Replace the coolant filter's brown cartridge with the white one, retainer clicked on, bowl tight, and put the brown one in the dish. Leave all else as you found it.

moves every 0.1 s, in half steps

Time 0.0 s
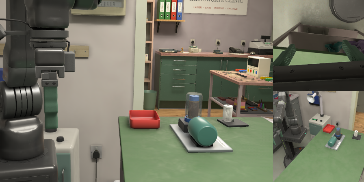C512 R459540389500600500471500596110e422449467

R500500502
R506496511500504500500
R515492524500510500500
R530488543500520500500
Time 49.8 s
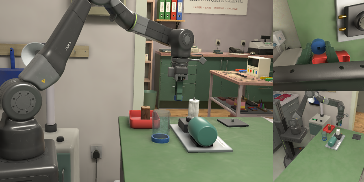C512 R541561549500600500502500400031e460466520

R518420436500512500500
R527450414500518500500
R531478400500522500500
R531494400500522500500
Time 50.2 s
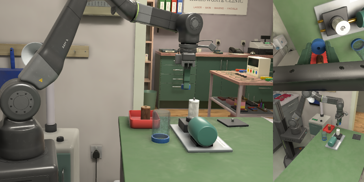C512 R546549532500600500490500401031e460463512

R527500410498520500500
R517512438498512500500
R507520469
R500516490500502500500
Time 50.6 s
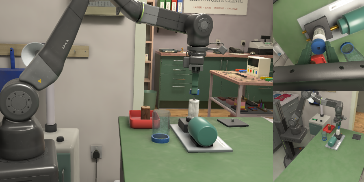C512 R551552519500600500480500402031e463464507

hold
R498500500
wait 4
R498498502
hold
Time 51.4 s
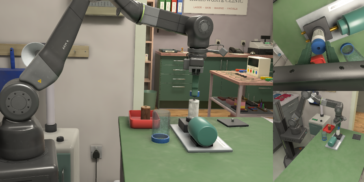C512 R551553518500600500479500402031e464464507

hold
hold
R498508500
R498516500
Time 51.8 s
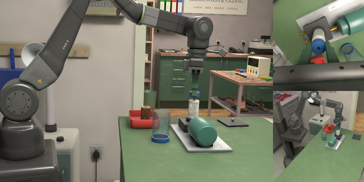C512 R551554519500600500479500402031e464464507

R498520500
R498520500
R496520499
R498520500
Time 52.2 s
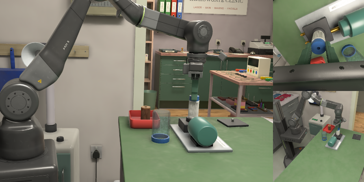C512 R551557519500600500479500402031e465465507

R498528500
R498536500
hold
hold
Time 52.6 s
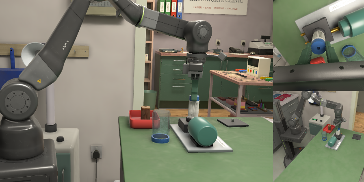C512 R551557519501600500479500402031e465465507

R498524500
R498512500
R498502500
R498492500
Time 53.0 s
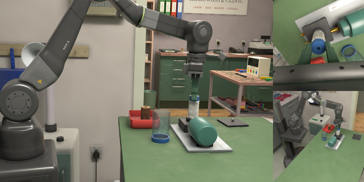C512 R551557519500600500479500402031e465465507

R498490500
hold
hold
R498494500
R498498500500500500515
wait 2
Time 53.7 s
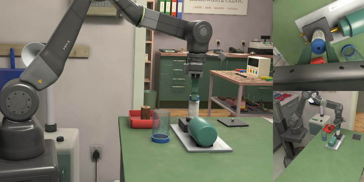C512 R551557519500600500479500402031e465464507

hold
hold
hold
R498498500500500500534
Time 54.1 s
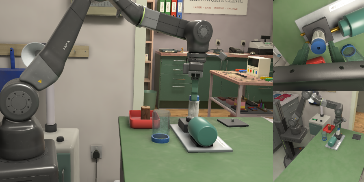C512 R551556519500600500479500402046e465464507

R498482500
R493466496
R472460480500498500500
R449466461
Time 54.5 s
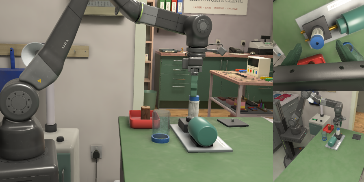C512 R548551517500600500480500402080e461462506

R432478445500498500500
R422494434500496500500
R417504431500496500500
R418506433500496500500
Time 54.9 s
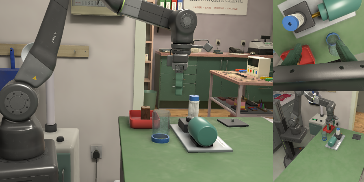C512 R533549504500600500482500402080e447454498

R425516441
R437528450500498500500
R462536469
R484534488
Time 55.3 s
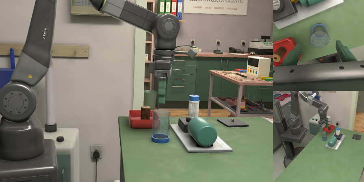C512 R520554493501600501484501401080e439451494

R496522499
hold
hold
R498498500
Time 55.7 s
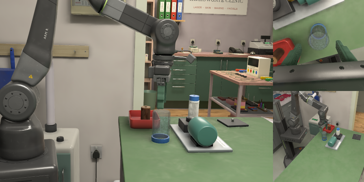C512 R520557493500600500484500401080e440451494

R498502500
R498516500
R500532500
R500548500
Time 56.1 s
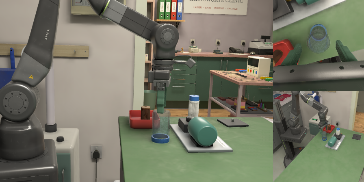C512 R520562493500600500484500401080e442452494

R498556500
R498550500
R498538500
R498522500
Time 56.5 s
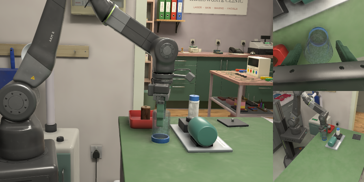C512 R520572493500600500484500401080e448454496

hold
hold
R498498500500500500472
hold
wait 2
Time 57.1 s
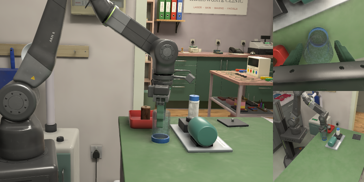C512 R520572493500600500484500401063e449454496

hold
hold
R498494502
R498480502500500500493
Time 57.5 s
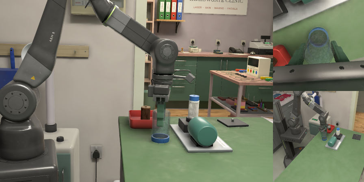C512 R520572493500600500484500401058e448454496

R498460500
R498434500
R498412500
R498398500
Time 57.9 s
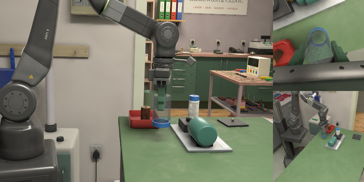C512 R520557493500600500484500401058e441451494

R502394502
R516398514500498502500
R533410527500494502500
R554438546500486500500
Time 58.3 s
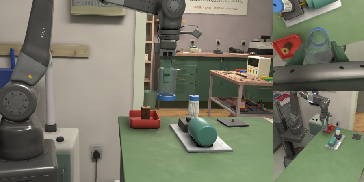C512 R525536497500600500487500401058e436450494

R571466560500480500500
R580486568500480500500
R582496569500480500500
R575500563500480498500
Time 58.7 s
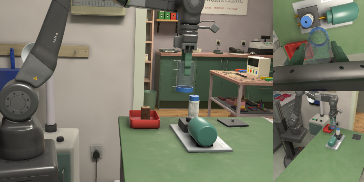C512 R542533511499600499503499400058e450455500

R566502555500482498500
R543512538500488498500
R523520519
R507514506
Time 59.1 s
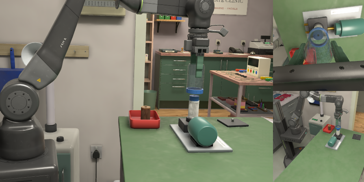C512 R551536519500600499510499400058e460461506

hold
hold
R496498499
R496502499
R496514499
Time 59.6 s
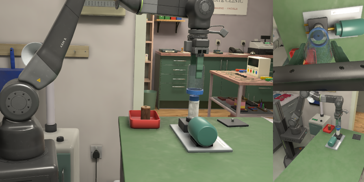C512 R550537519500600500510500400058e460461506

R496530499
R498548500
R498560500
R498564500
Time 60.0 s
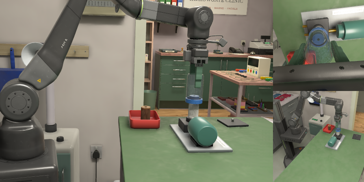C512 R550547519500600499510499400058e462463506

R498558500
R498542500
R498528500
R496522499
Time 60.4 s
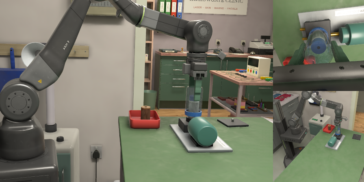C512 R550557519500600499510499400058e465464507

R498520500
R498518500
R498516500
R498508500
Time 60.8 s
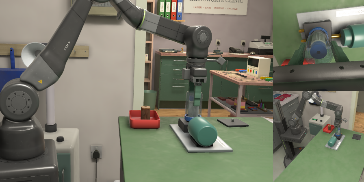C512 R550561519500600500509500400058e466465508

hold
hold
R498506500500546500500
R498506500500592500500
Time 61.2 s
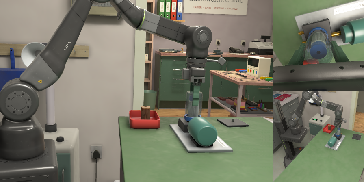C512 R550561519500600500487500401058e466466508

R498506500500612500500
R498506500500614498500
R498506500500614498500
R498506500500614498500
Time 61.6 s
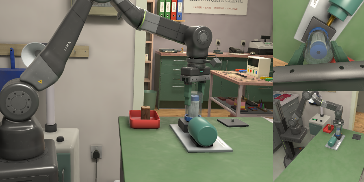C512 R550561519500600500418500442058e466466508

R498506500500614498500
R496504499500614498500
R496504499500614498500
R496504499500614498500
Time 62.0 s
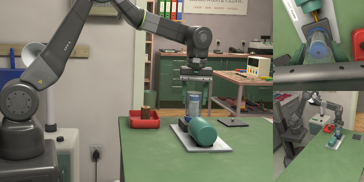C512 R550561519500600500402500522058e466466508

R496504499500614498500
R496504499500614498500
R496504499498614498500
R496504499498614500500
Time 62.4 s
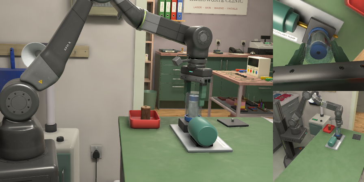C512 R551561519500600500451500587058e466466507

R496504499498614500500
R496504499498612500500
R496504499498612500500
R496504499498614500500
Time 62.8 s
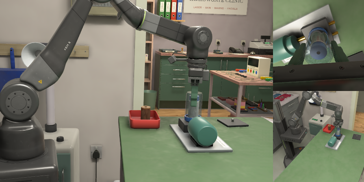C512 R551561519500600500531500595058e466466507

R496504499498614500500
R496504499498614500500
R496504499500614500500
R496504499500614500500
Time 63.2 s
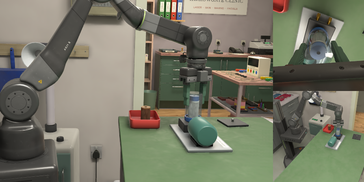C512 R551561518500600500591500541058e466466507

R496504501500614500500
R496504501500614500500
R496504501500614500500
R496502501500614500500
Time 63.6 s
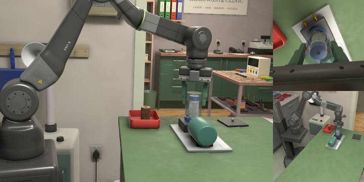C512 R550562518500600500592500460058e466466508

R496502501500612500500
R496502501500606500500
R496502501500568500500
R496502499500526500500
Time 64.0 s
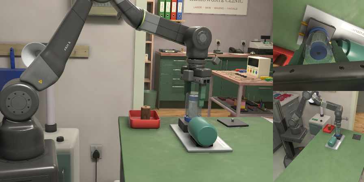C512 R550562518500600500553500415058e466466508

hold
hold
R498498500
hold
hold
hold
R498498500500500500511
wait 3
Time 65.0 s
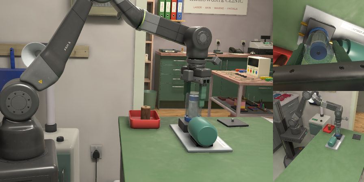C512 R550562518500600500552500415069e466466508

hold
hold
R498500500500496500500
R498500500500462500500
R498502502500420500500
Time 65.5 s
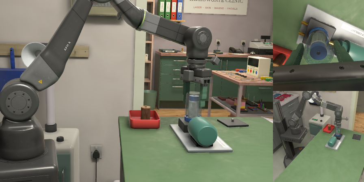C512 R550562518500600500561500421069e466466508

R496502501500396500500
R496500499500388500500
R498498498500388500500
R498498500500388500500
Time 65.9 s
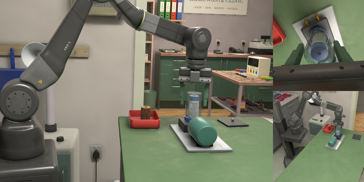C512 R550562519500600500599500489069e466465508

R498498500500388500500
R498498500500388500500
R498498500500388500500
R498498500500388500500
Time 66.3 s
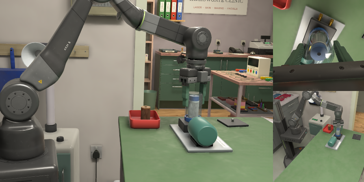C512 R550562519500600500575500566069e466465508

R498498500500388500500
R498498500500388500500
R498498500498388500500
R498498500498388500500
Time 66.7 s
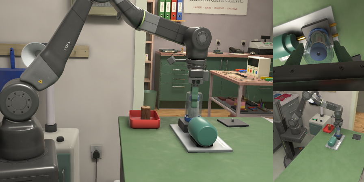C512 R550562519500600500502500600069e466465508

R498498500500388500500
R498498500500388500500
R498500500500388500500
R498500500500388500500
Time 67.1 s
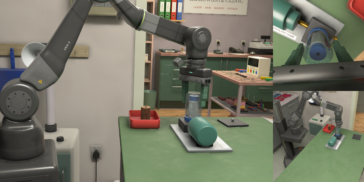C512 R550562519500600500427500569069e466465508

R500498500500388500500
R498498500498386500500
R498498500498386500500
R498498500500388500500
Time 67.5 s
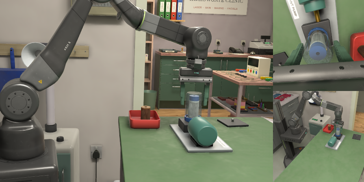C512 R550562519500600500400500492069e466466508

R498498500500388500500
R498498500500388500500
R498498500500388500500
R498498500500388500500
